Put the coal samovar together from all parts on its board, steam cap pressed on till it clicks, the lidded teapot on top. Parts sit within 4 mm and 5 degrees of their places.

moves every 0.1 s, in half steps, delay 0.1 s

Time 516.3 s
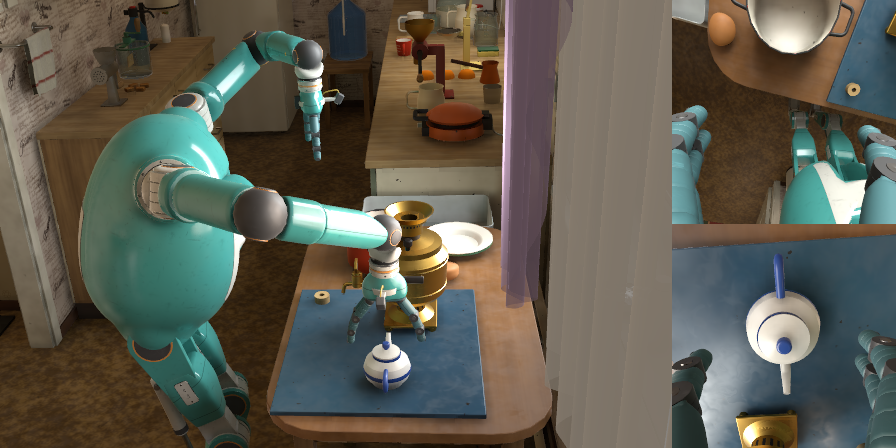C525 R514738616500600500401500511126t500427646i512572647m488572647e460649575 L476684756500600500510500400126t500575645i512426647m488426647e439635821

R500538500
R501536502
R500538500
R500540500t500504500i500496500m500496500
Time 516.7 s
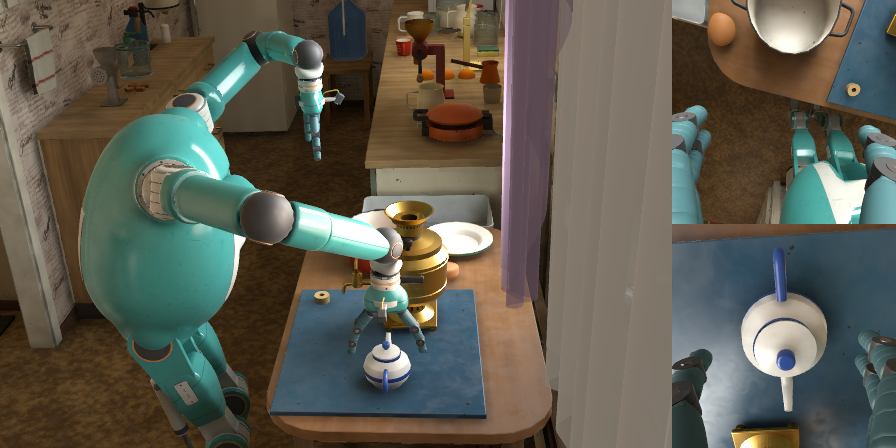C525 R514746616500600499401500511126t500427646i512572647m488572647e462651577 L476684756500600500510500400126t500575645i512426647m488426647e439635821

R498542501t500505500i500495500
R500538500m500496500
R500536500t500503500i500497500m500496500
R499530498t500501500i500499500m500499500
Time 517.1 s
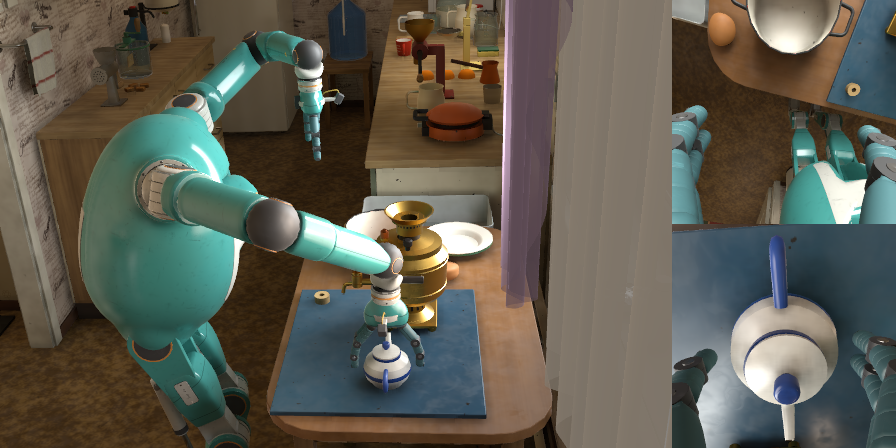C525 R514754616500600499401500511119t500431646i512567647m488568647e464656578 L476684756500600500510500400126t500575645i512426647m488426647e439635821

R499518498t500510503i500492502m500493502
Rt500501500i500499500m500499500
Rt500510502i500492502m500492502
Rt500498498i500500499m500501499
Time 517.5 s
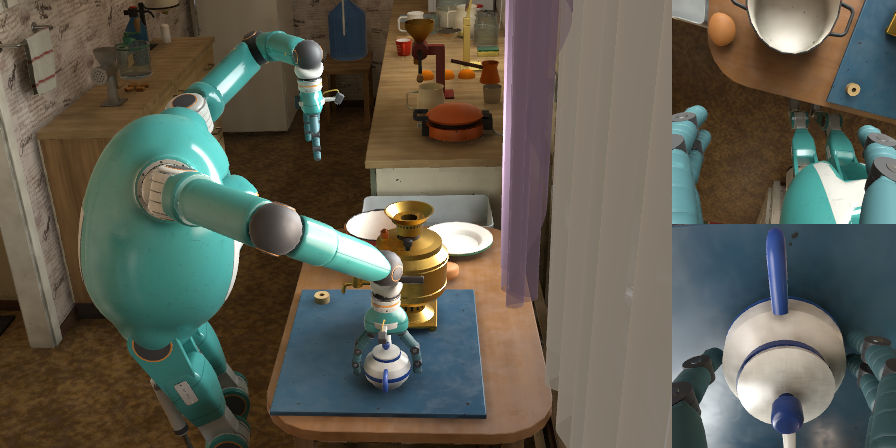C525 R514757616500600499401500511108t500437647i512562648m488563648e465658579 L476684756500600500510500400126t500575645i512426647m488426647e439635821

Rt500506498i500492498m500493498
Rt500506498i500493498m500493498
Rt500509499i500491499m500491499
Rt500497500i500501500m500489500
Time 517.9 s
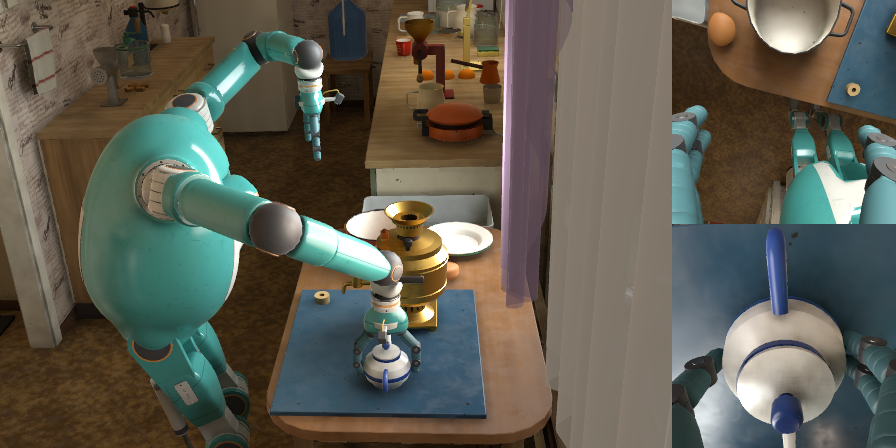C525 R514757616500600499401500511096t500443645i512555646m488555646e465658579 L476684756500600500510500400126t500575645i512426647m488426647e439635821

Rt500502501i500495501m500496501
Rt500514502i500487501m500490501
Rt500527500i500480500m500484500
Rt500527500i500481500m500482500
Rt500528498i500478499m500479499
hold
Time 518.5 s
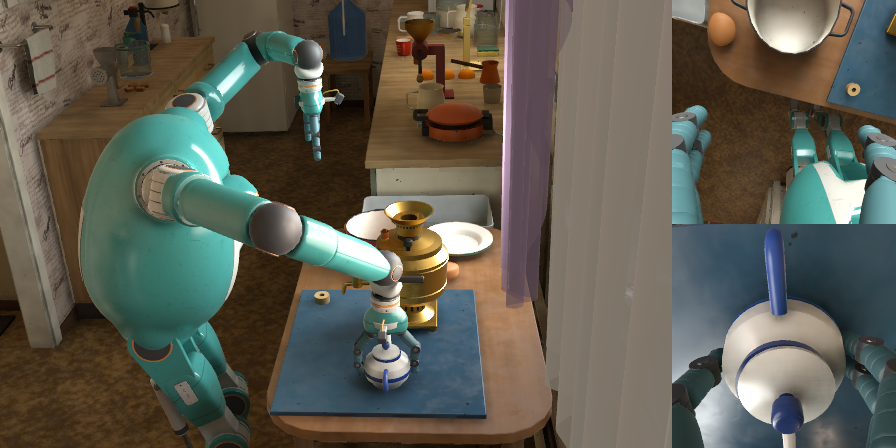C525 R514757616500600499401500511093t500444646i512553647m488553647e465658579 L476684756500600500510500400126t500575645i512426647m488426647e439635821

Ri500477499
Rt500527499
R500496500
R500484500
R501466502
R501446502
R503430500
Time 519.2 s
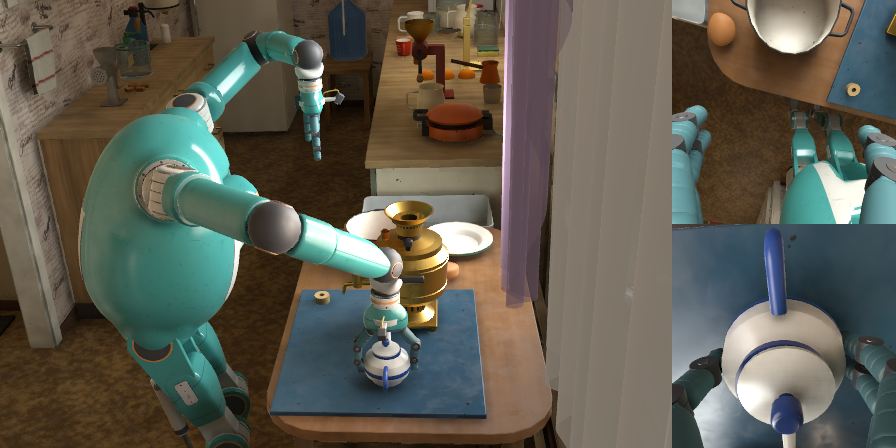C525 R514753616500600499401500511093t500443646i512553647m488553647e464655577 L476684756500600500510500400126t500575645i512426647m488426647e439635821

R503418500e479458491
R503406500e477454491
R501402502
R500404500
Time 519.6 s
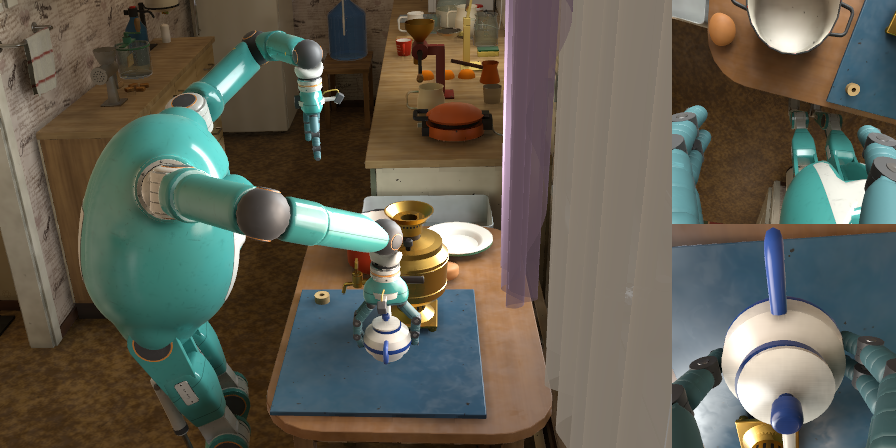C525 R515737616500600500401500511093t500443646i512553647m488553647e460648576 L476684756500600500510500400126t500575645i512426647m488426647e439635821

R503402503
R504402505
R504404507
R505404512501502502500
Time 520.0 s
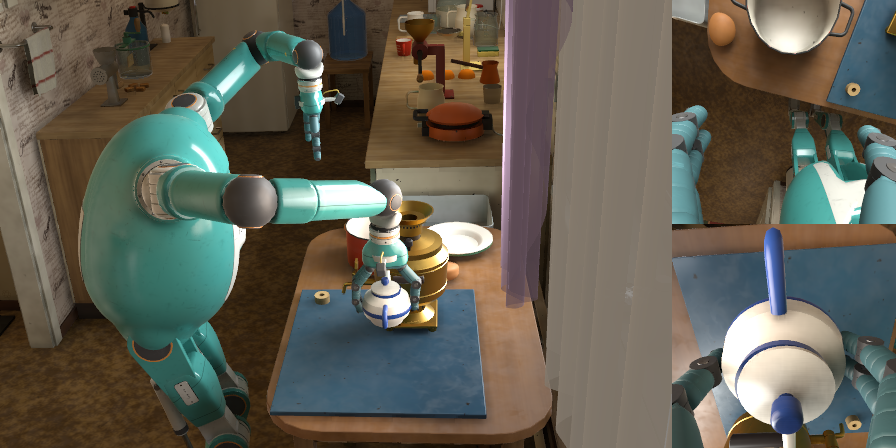C525 R515714617500600500401500511093t500443646i512553647m488553647e455640574 L476684756500600500510500400126t500575645i512426647m488426647e439635821

R506406523e503470513
R508412535e515466524
R514424551e527472532
R518436566
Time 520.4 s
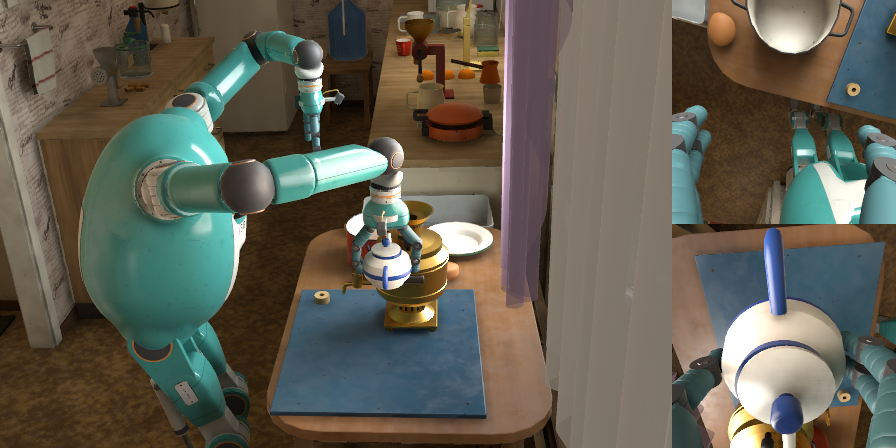C525 R516697621499600500401499511093t500443646i512553647m488553647e456635577 L476684756500600500510500400126t500575645i512426647m488426647e439635821

R521448579
R522456583
R525460586
R525464586
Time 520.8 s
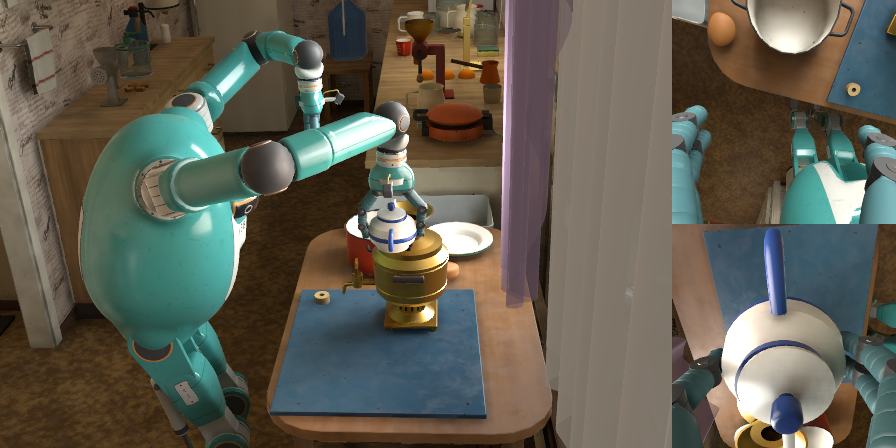C525 R520685637499600500401499511093t500443646i512553647m488553647e465631587 L476684756500600500510500400126t500575645i512426647m488426647e439635821

R526470588
R526476590500500500500
R527484592e540486582
R525494589
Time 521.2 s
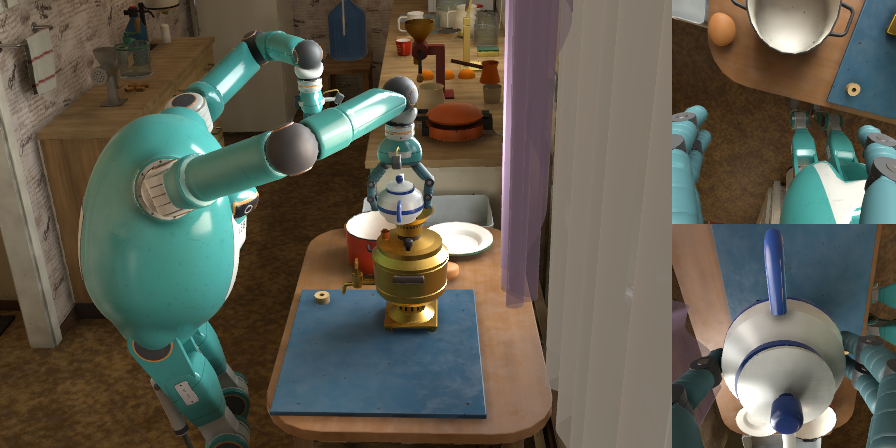C525 R525679656499600500401499511093t500443646i512553647m488553647e475629602 L476684756500600500510500400126t500575645i512426647m488426647e439635821

R523510580
R518522568
R513526547
R507522528
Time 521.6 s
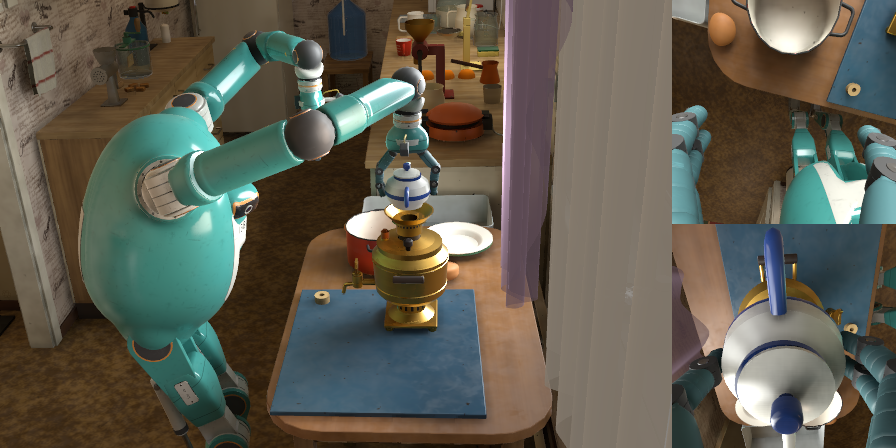C525 R530680673498600500401499511093t500443646i512553647m488553647e482629617 L476684756500600500510500400126t500575645i512426647m488426647e439635821

R505512512
hold
R500500500
hold
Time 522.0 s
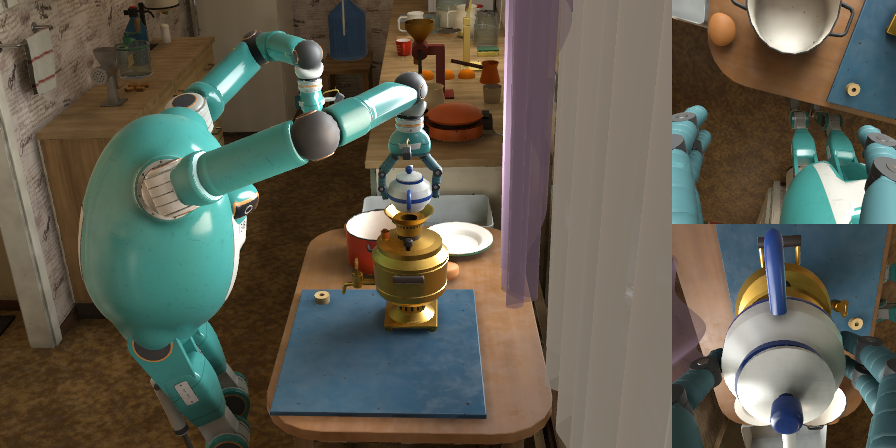C525 R531684677499600500401499511093t500443646i512553647m488553647e483630621 L476684756500600500510500400126t500575645i512426647m488426647e439635821

hold
R497506500499502498500
R497516500
R497522500
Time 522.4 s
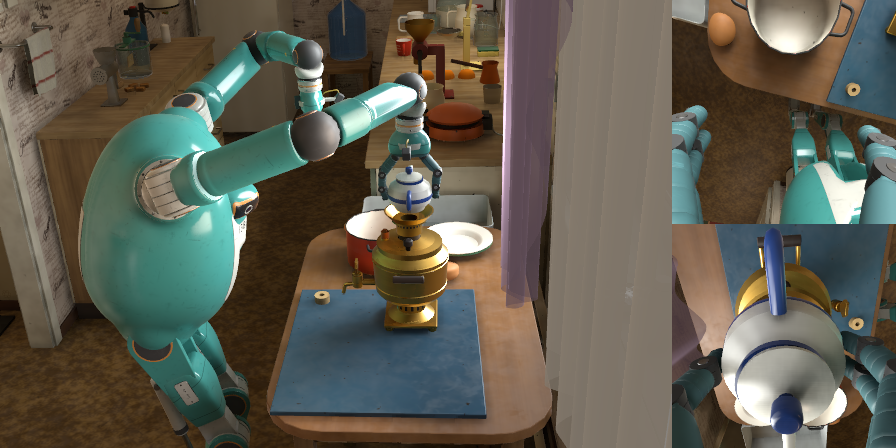C525 R531684677499600500401499512093t500443646i512553647m488553647e483631620 L476684756500600500510500400126t500575645i512426647m488426647e439635821

R498522501
R500520500
R500518500
R499510498
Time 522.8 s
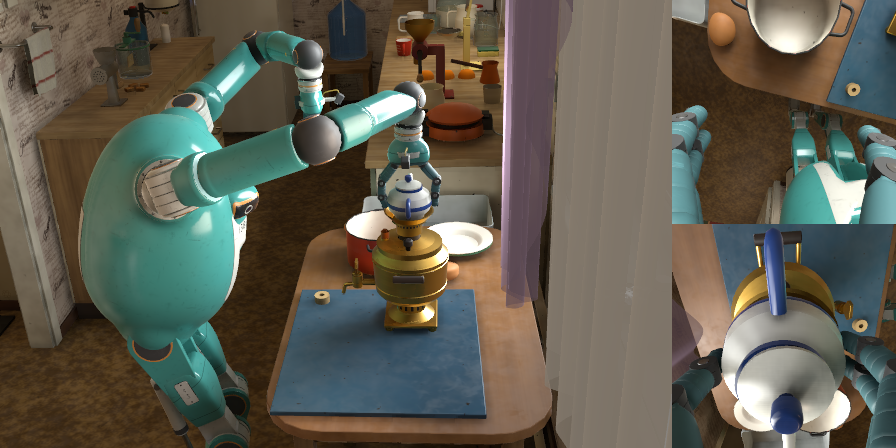C525 R531689677500600499401500512093t500443646i512553647m488553647e484633620 L476684756500600500510500400126t500575645i512426647m488426647e439635821

hold
R500502500
hold
R500504500t500520500i500484500m500484500
R500502500t500507501i500494501m500495501
R500500500t500499500i500501500m500501500
Rt500498500i500502500m500502500
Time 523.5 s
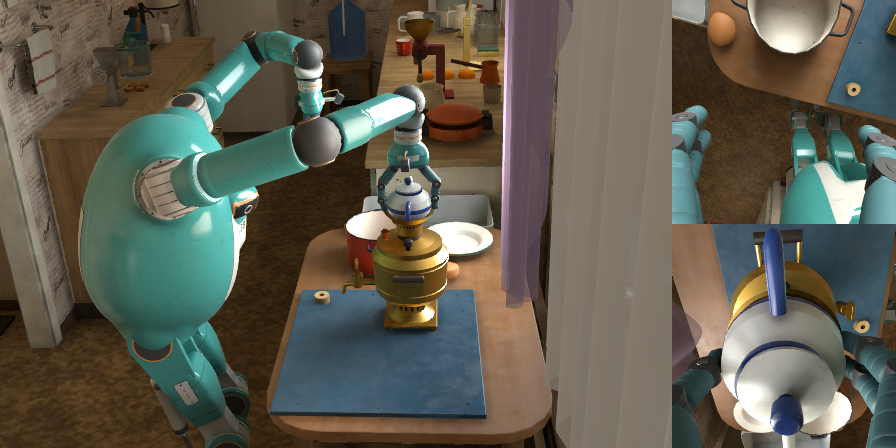C525 R531691677500600499401500512094t500442645i512553647m488553647e484633619 L476684756500600500510500400126t500575645i512426647m488426647e439635821

Rt500497500i500503500m500503500
Rt500497500i500504500m500504500
R500498500t500491500i500511500m500511500
Rt500493500
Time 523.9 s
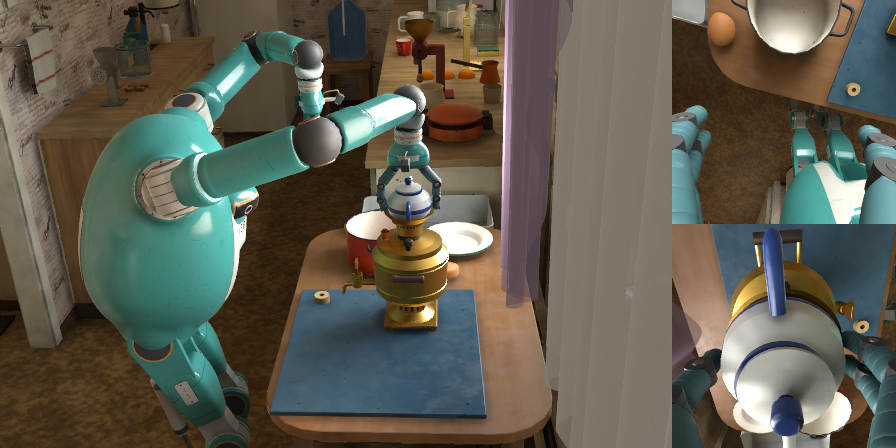C525 R531691677500600499401500512103t500438645i512557647m488558647e484633619 L476684756500600500510500400126t500575645i512426647m488426647e439635821

Rt500496500m500506500
hold
R500498500
R497484497
R494466492
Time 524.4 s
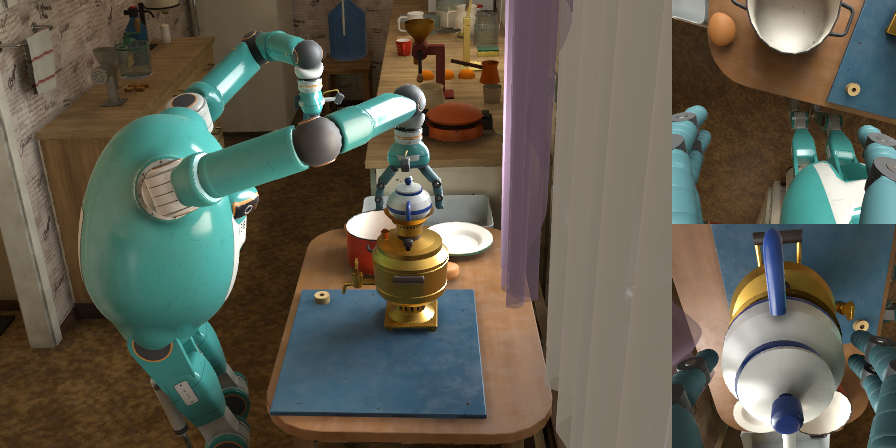C525 R531690677500600499401500512117t500432645i512566647m488566647e484633620 L476684756500600500510500400126t500575645i512426647m488426647e439635821

R481452474
R467446457
R454452439
R449462430
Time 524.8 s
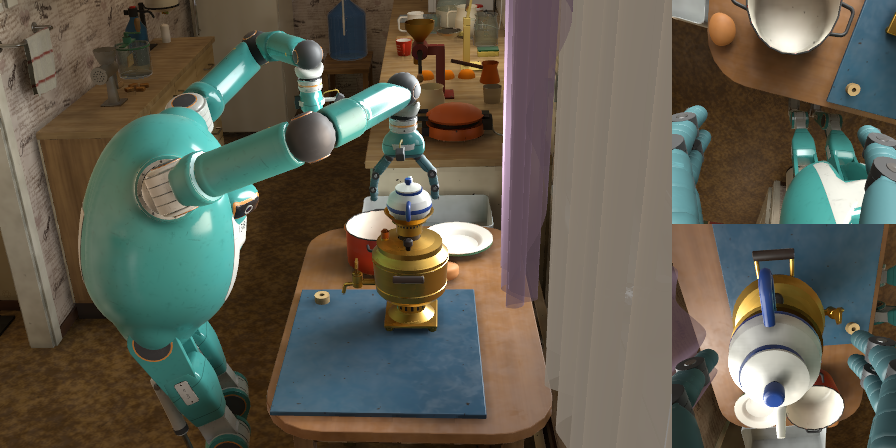C525 R527681672500600500401500512117t500432645i512566647m488566647e481629614 L476684756500600500510500400126t500575645i512426647m488426647e439635821

R447468424
R444470424
R448474429e446488433
R453478435
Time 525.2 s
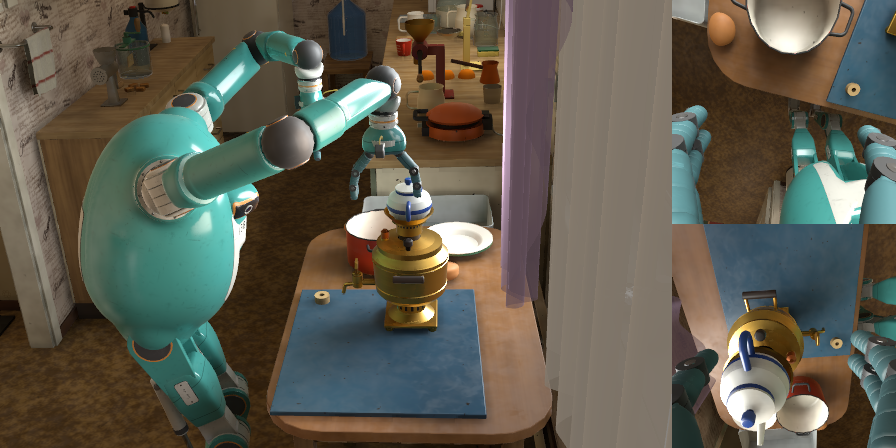C525 R515674656500600500401500512117t500432645i512566647m488566647e471625598 L476684756500600500510500400126t500575645i512426647m488426647e439635821

R462484448
R473488465
R489494483
hold
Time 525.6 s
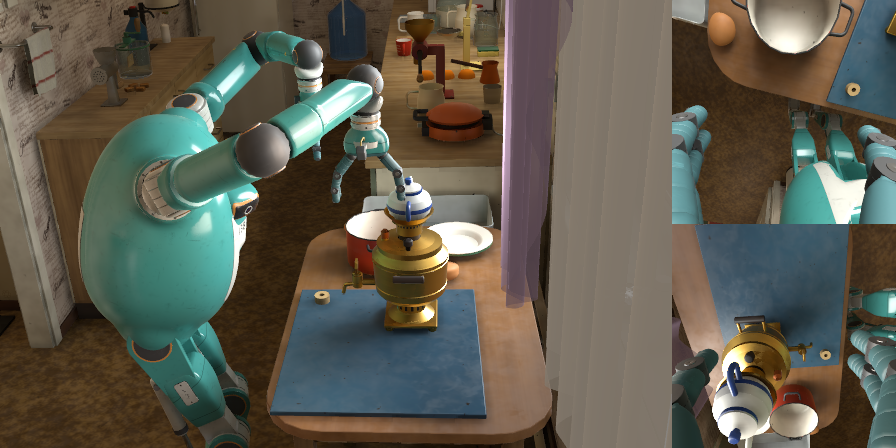C525 R507670645500600500401500512117t500432645i512566647m488566647e461625587 L476684756500600500510500400126t500575645i512426647m488426647e439635821

hold
R500500500
hold
hold
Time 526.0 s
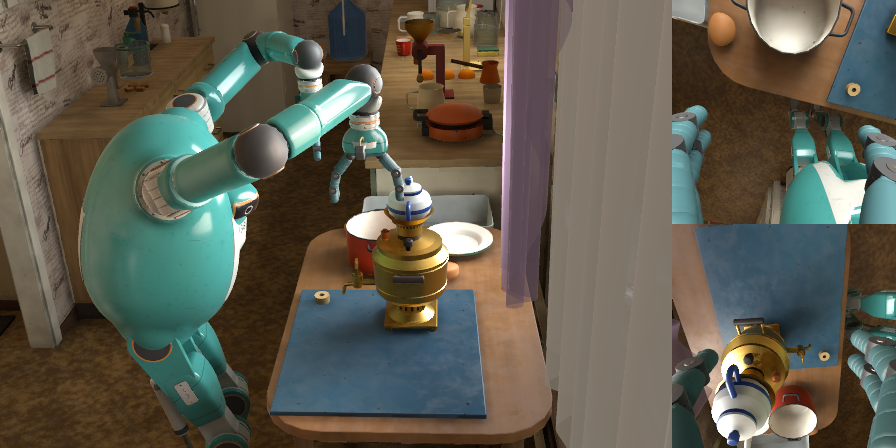C525 R507670645500600500401500512117t500432645i512566647m488566647e461625587 L476684756500600500510500400126t500575645i512426647m488426647e439635821

hold
hold
hold
hold
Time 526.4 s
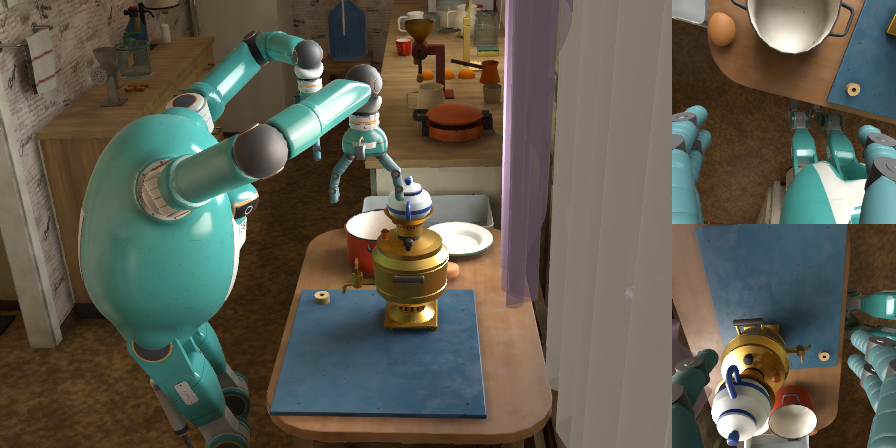C525 R507670645500600499401500512117t500432645i512566647m488566647e461625587 L476684756500600500510500400126t500575645i512426647m488426647e439635821

hold
hold
hold
hold
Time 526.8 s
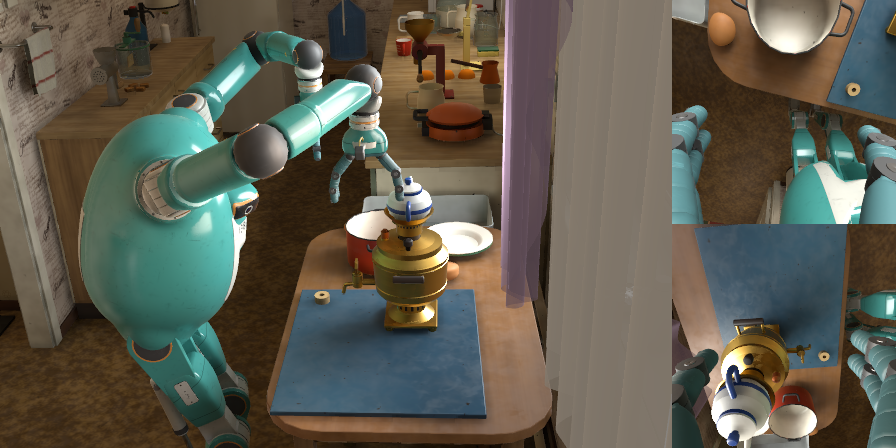C525 R507670645500600499401500512117t500432645i512566647m488566647e461625587 L476684756500600500510500400126t500575645i512426647m488426647e439635821

done
